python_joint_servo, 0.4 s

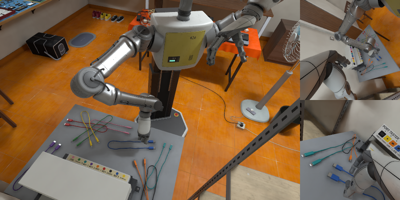R joints 78 60 -113 134 -155 78 -52, 433 -260 51, 0 0 -100, 95 -31 0, 11, tips 16 31 123, 18 70 124, 7 47 80, -11 43 71. L joints -31 146 81 125 131 -42 -26, 440 29 566, 50 0 -86, 13 99 8, 104, tips 9 10 133, 25 -112 135, 7 -113 135, -11 -113 131. Torso joints 774. Base. Camera 879 -369 923, -63 17 -76, 21 98 4
right.servo_j([1.356, 1.055, -1.967, 2.334, -2.706, 1.358, -0.903])
right.gripper.move(0.011)
right.move_thumb(0.016, 0.031, 0.123)
right.move_index(0.018, 0.070, 0.124)
right.move_middle(0.007, 0.047, 0.080)
right.move_ring(-0.011, 0.043, 0.071)
left.servo_j([-0.543, 2.556, 1.414, 2.187, 2.286, -0.729, -0.451])
left.gripper.move(0.104)
left.move_thumb(0.009, 0.010, 0.133)
left.move_index(0.025, -0.112, 0.135)
left.move_middle(0.007, -0.113, 0.135)
left.move_ring(-0.011, -0.113, 0.131)
torso.move(0.774)
base.move(0.000, 0.000, 0.000)

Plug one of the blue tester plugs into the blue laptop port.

right.servo_j([1.352, 1.039, -1.961, 2.325, -2.703, 1.360, -0.902])
right.move_index(0.017, 0.070, 0.124)
left.servo_j([-0.544, 2.556, 1.414, 2.185, 2.286, -0.729, -0.453])
